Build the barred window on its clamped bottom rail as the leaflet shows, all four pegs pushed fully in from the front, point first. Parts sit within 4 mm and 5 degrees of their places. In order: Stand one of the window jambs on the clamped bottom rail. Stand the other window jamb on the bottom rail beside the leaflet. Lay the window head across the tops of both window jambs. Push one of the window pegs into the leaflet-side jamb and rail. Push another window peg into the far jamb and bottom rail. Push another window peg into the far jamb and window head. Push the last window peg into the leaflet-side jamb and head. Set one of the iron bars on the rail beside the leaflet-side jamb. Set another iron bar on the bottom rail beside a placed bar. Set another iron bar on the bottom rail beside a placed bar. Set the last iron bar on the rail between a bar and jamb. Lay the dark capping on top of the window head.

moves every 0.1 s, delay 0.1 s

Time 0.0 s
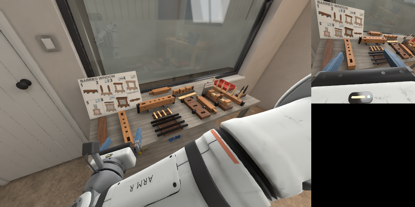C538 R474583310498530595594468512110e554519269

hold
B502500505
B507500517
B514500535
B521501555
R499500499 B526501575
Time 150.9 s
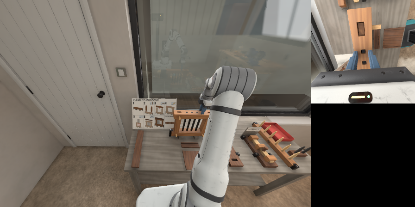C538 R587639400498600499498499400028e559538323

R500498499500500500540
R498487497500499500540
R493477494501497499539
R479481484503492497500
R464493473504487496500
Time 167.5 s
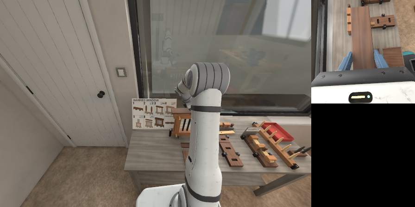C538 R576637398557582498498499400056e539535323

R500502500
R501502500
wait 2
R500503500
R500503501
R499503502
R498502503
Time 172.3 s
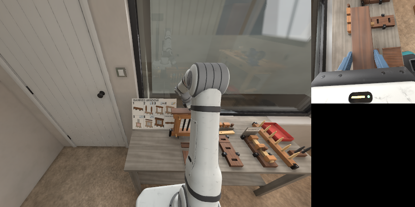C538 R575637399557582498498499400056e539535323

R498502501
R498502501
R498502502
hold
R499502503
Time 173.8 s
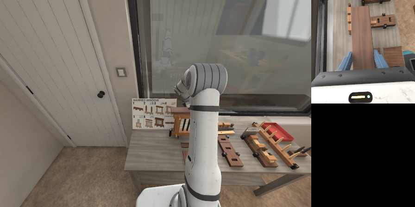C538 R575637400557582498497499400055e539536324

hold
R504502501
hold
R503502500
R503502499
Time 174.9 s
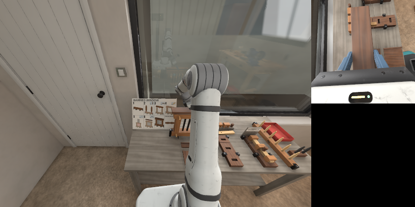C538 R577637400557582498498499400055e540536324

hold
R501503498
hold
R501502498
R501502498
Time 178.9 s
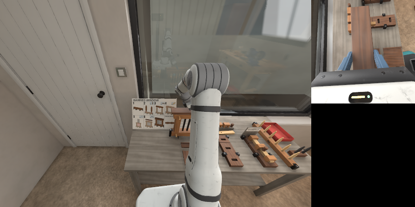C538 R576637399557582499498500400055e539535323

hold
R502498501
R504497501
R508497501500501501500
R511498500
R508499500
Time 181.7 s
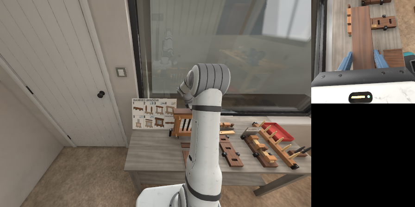C538 R580638399557582498498499400055e541536324

R500500500
hold
hold
hold
R496488498
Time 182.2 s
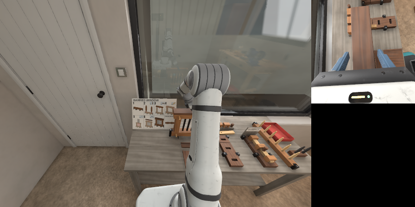C538 R580639399557582498498499400076e541536324

R490470497
R486458487501500501500
R485458474
R487462463
R489465459
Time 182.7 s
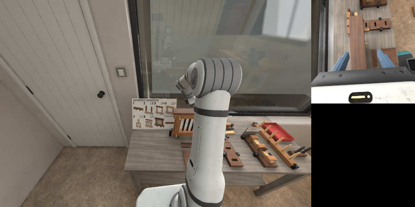C538 R574623393556583499498500400076e539529314

R492475467
R496488483
hold
hold
hold
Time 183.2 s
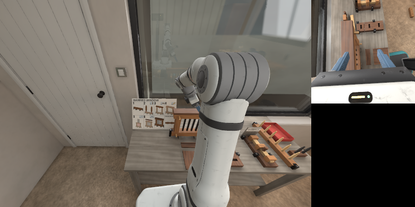C538 R572614382556583499498500400076e537523299

hold
hold
hold
hold
hold
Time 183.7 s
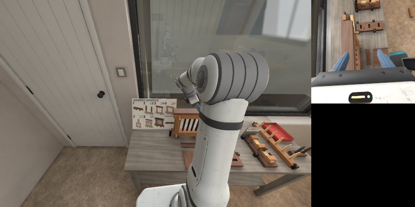C538 R572614382556583498498499400076e537523300

hold
hold
hold
hold
hold
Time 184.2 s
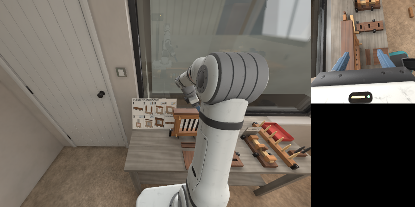C538 R572614382556583498498499400076e537523300

done
